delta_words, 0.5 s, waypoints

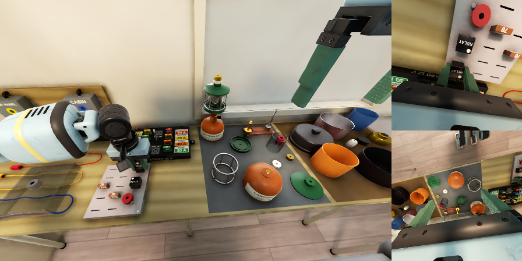R 210 91 173, 0 100 0, -100 0 -8, 110. L -202 416 257, 1 100 0, -100 1 -8, 29. Base. Camera 454, 0 68 73, 100 0 0

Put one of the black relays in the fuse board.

R right 0 tipaway 0 L right 1 up 22 away 1 tipaway 0 close 29 B500500500
